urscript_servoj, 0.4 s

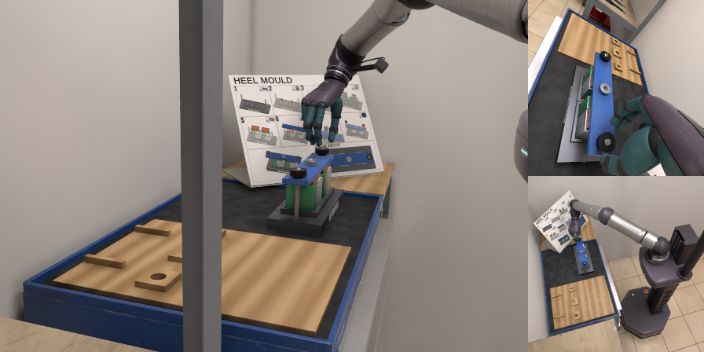R joints 41 75 -29 39 -121 -94 49, 514 -398 150, 0 1 -100, 39 92 1, 44, tips 15 18 124, 24 76 125, 6 76 125, -10 40 66, -21 39 60. Torso joints 931. Base. Camera 253 762 357, 32 -91 -25, -94 -34 3
servoj([0.7166, 1.3153, -0.5060, 0.6786, -2.1133, -1.6472, 0.8549])
rq_move(139)
set_thumb([0.015, 0.018, 0.124])
set_index([0.024, 0.076, 0.125])
set_middle([0.006, 0.076, 0.125])
set_ring([-0.010, 0.040, 0.066])
set_little([-0.021, 0.039, 0.060])
set_torso([0.931])
set_base([0.000, 0.000, 0.0000])

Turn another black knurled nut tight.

servoj([0.7210, 1.3547, -0.5029, 0.6564, -2.1038, -1.6281, 0.8512])
rq_move(140)
set_middle([0.006, 0.076, 0.126])
set_little([-0.021, 0.039, 0.059])
set_base([0.000, 0.000, 0.0002])
